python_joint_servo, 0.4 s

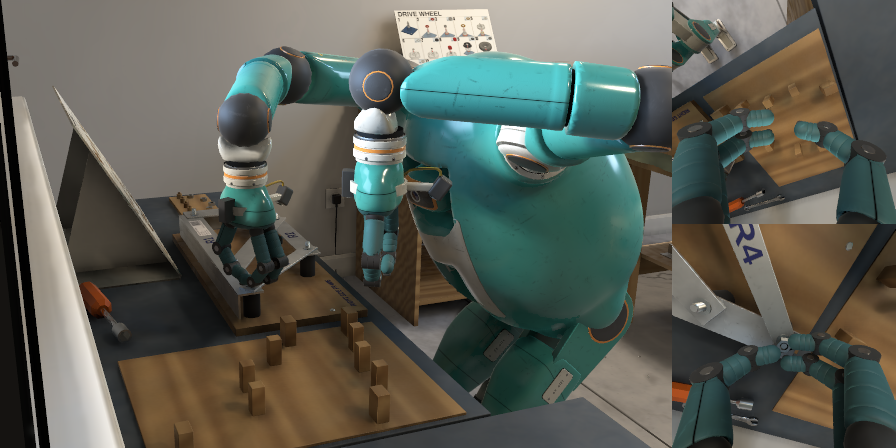R joints 135 8 -91 48 111 -85 -51, 521 170 59, 0 -1 -100, -47 88 0, 3, tips 0 -12 129, 12 12 131, -12 4 128. L joints 145 108 -106 112 -72 93 91, 429 402 137, 0 -1 -100, 51 86 -1, 19, tips 0 19 129, 12 -18 131, -12 -17 130. Torso joints 355. Base. Camera 830 1262 504, -36 -88 -30, -93 37 1
right.servo_j([2.351, 0.137, -1.591, 0.839, 1.935, -1.476, -0.898])
right.gripper.move(0.003)
right.move_thumb(0.000, -0.012, 0.129)
right.move_index(0.012, 0.012, 0.131)
right.move_middle(-0.012, 0.004, 0.128)
left.servo_j([2.538, 1.887, -1.851, 1.958, -1.264, 1.617, 1.585])
left.gripper.move(0.019)
left.move_thumb(0.000, 0.019, 0.129)
left.move_index(0.012, -0.018, 0.131)
left.move_middle(-0.012, -0.017, 0.130)
torso.move(0.355)
base.move(0.000, 0.000, 0.000)

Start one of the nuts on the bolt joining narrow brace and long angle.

right.servo_j([2.374, 0.160, -1.658, 0.877, 2.001, -1.427, -0.018])
right.gripper.move(0.000)
right.move_thumb(0.000, -0.008, 0.127)
right.move_index(0.012, 0.005, 0.128)
right.move_middle(-0.012, 0.003, 0.128)
left.servo_j([2.532, 1.886, -1.856, 1.958, -1.266, 1.609, 1.583])
left.move_middle(-0.012, -0.018, 0.131)
torso.move(0.357)
